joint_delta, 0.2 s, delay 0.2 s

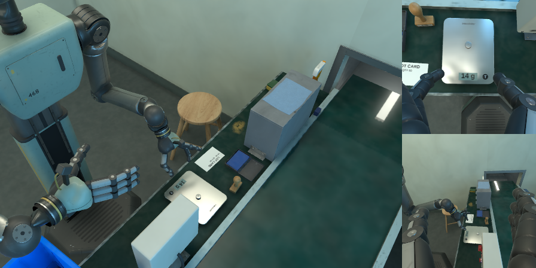R joints 77 48 -50 83 -65 55 142, 576 -118 612, -11 98 -15, 99 12 1, 126, tips 0 -75 145, 23 74 147, 0 74 147, -23 74 147. L joints -13 2 3 125 -25 -78 111, 485 222 157, 53 -2 -85, -5 -100 -1, 78, tips 0 48 145, 23 -102 129, 0 -47 147, -23 -101 131. Torso joints 837. Camera 1021 -353 1253, -40 52 -76, 78 63 3

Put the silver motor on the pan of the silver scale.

R501499499499500500500500 L472487512538494501491502t500502500i500500500m500499500r500498498
